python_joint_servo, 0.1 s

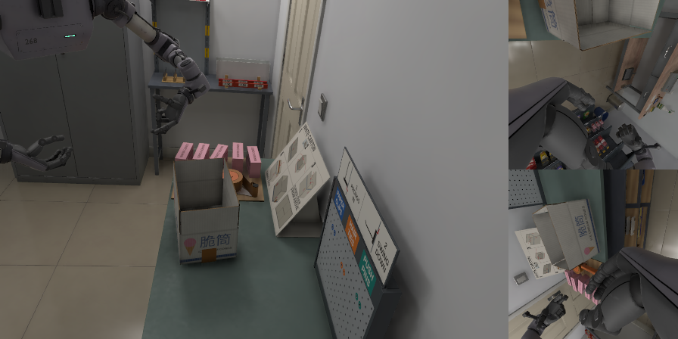R joints -15 33 128 92 -70 96, 346 -131 1202, -8 97 22, 36 23 -90, 22, tips 15 28 125, 22 65 125, 5 66 125, -12 66 122, -32 67 109. L joints -16 51 123 111 -63 93, 345 190 1209, -6 -97 23, -25 24 94, 96, tips 15 12 123, 26 -106 124, 5 -107 125, -11 -40 67, -27 -37 59. Torso joints 694. Base. Camera 1398 -534 1803, -54 65 -53, 74 67 8
right.servo_j([-0.260, 0.585, 2.240, 1.613, -1.221, 1.668])
right.gripper.move(0.022)
right.move_thumb(0.015, 0.028, 0.125)
right.move_index(0.022, 0.065, 0.125)
right.move_middle(0.005, 0.066, 0.125)
right.move_ring(-0.012, 0.066, 0.122)
right.move_little(-0.032, 0.067, 0.109)
left.servo_j([-0.277, 0.896, 2.153, 1.930, -1.107, 1.625])
left.gripper.move(0.096)
left.move_thumb(0.015, 0.012, 0.123)
left.move_index(0.026, -0.106, 0.124)
left.move_middle(0.005, -0.107, 0.125)
left.move_ring(-0.011, -0.040, 0.067)
left.move_little(-0.027, -0.037, 0.059)
torso.move(0.694)
base.move(0.000, 0.000, 0.000)

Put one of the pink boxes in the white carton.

right.servo_j([-0.257, 0.586, 2.237, 1.617, -1.222, 1.666])
right.gripper.move(0.023)
right.move_thumb(0.015, 0.029, 0.125)
left.servo_j([-0.276, 0.893, 2.153, 1.925, -1.107, 1.628])
left.move_thumb(0.015, 0.013, 0.123)
left.move_index(0.026, -0.105, 0.124)
left.move_middle(0.005, -0.106, 0.125)
left.move_ring(-0.011, -0.039, 0.067)
base.move(-0.025, 0.027, -0.070)
